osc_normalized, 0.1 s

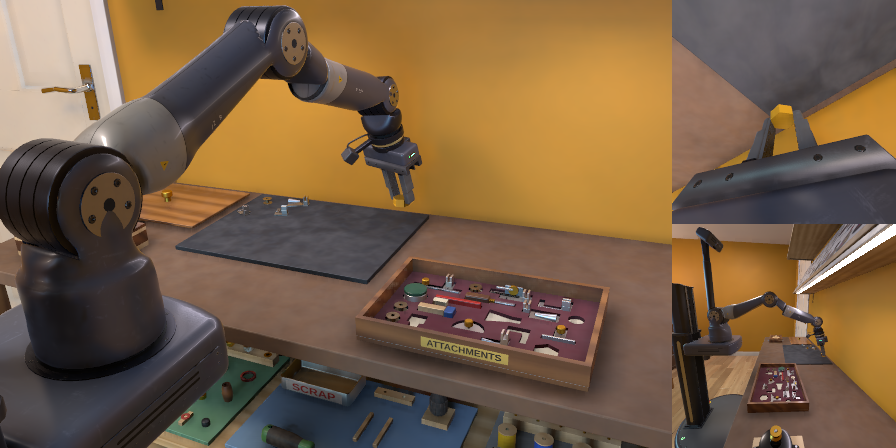R 778 -86 67, 28 -11 -95, 36 93 0, 28. Base. Camera -373 -537 515, 82 43 -38, 44 -89 -6

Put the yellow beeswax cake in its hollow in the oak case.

[-0.111, -0.101, 0.010, -0.001, 0.000, 0.017, 0.59, 0.000, 0.000, 0.000]
